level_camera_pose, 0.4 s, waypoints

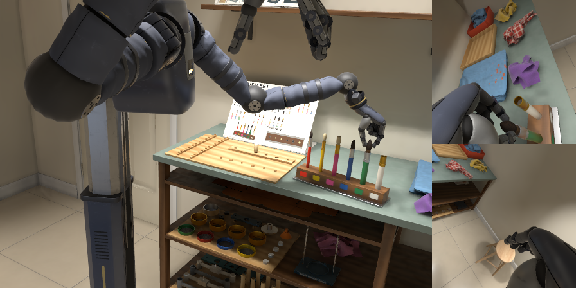R 88 62 598, 0 100 0, 100 0 -9, 96, tips 15 -12 123, 21 106 124, 4 106 125, -13 107 122, -28 104 102. L 539 444 1325, -2 100 -1, -99 -2 14, 6, tips 16 -32 124, 16 -62 125, 6 -44 67, -10 -42 59, -22 -41 54. Base. Camera 643, 1 33 94, 100 -3 0
R522515400500600500600500491096t500500500i500500500m500500500r500500500l500500500 L635611581498600499401498514006t500500500i500500500m500500500r500500500l500500500 B500500500

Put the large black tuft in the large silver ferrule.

L635614581498600499401498514000t500495499i501505499r500501501l501500500
